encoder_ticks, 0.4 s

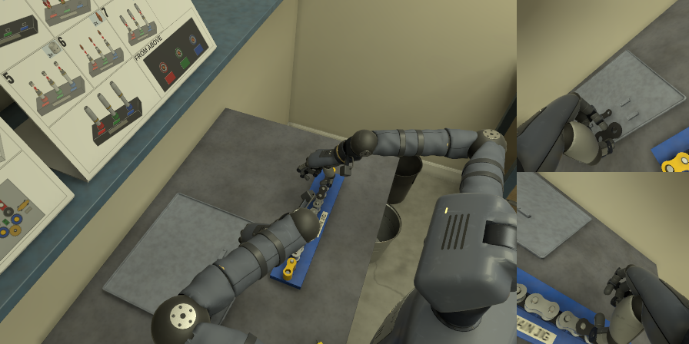R joints 78 81 -83 118 72 -50 28, 502 -329 102, 3 6 -100, 97 25 4, 19, tips 17 23 106, 17 70 108, 6 43 74, -10 41 66, -22 40 59. L joints 103 16 -95 117 66 -98 113, 459 1 164, 0 0 -100, -97 -24 0, 8, tips 15 -30 124, 16 -61 125, 6 -45 62, -10 -43 56, -22 -42 51. Torso joints 681. Base. Camera 121 435 1056, 42 -53 -74, -78 -62 1
2940,2972,1105,3386,2862,1480,2371,19,17,23,106,17,70,108,6,43,74,-10,41,66,-22,40,59,3215,2232,969,3374,2802,928,3328,8,15,-30,124,16,-61,125,6,-45,62,-10,-43,56,-22,-42,51,681,0,0,2048

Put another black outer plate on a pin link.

3059,2825,1097,3333,2864,1332,2446,19,17,23,106,17,70,108,6,43,74,-10,40,65,-21,39,60,3189,2158,961,3342,2795,915,3377,0,16,-39,121,17,-53,122,6,-45,62,-10,-42,56,-22,-42,51,681,0,0,2048
